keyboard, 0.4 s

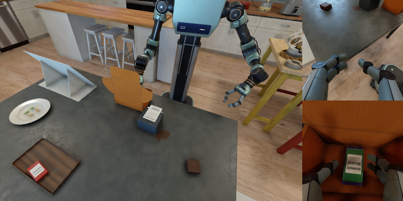R -103 654 726, -24 81 -54, -96 -9 28, 67, tips 0 -42 146, 12 42 146, -12 42 147. L 513 623 642, -63 70 -32, -44 0 90, 25, tips 0 21 145, 12 -20 147, -12 -20 147. Base. Camera 1469, 2 69 72, 100 -3 0

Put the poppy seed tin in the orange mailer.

R> a14 r70 w12 e2 z32 thumb 0 -19 0 index 0 19 0 middle 0 17 0 L> x1
